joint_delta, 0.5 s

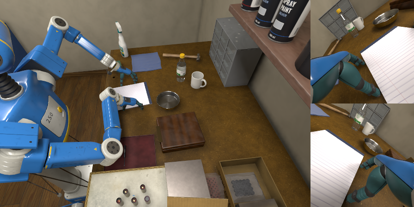R joints 56 5 -72 95 17 -92 95, 456 184 17, 0 14 -99, 100 -3 0, 94, tips 18 -8 123, 27 95 127, 4 106 125. L joints 33 104 -73 116 42 -15 70, 451 438 17, 1 -14 -99, -100 -7 0, 91, tips 25 7 125, 26 -92 128, 4 -106 125. Torso joints 653. Base. Camera 526 -546 892, 7 64 -76, 98 -17 -6

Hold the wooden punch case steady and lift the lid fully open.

R495514501517501497497502t498496500i495509497m500500500 L506505490489530513470505t491505499i495487497m500500500 B500500500
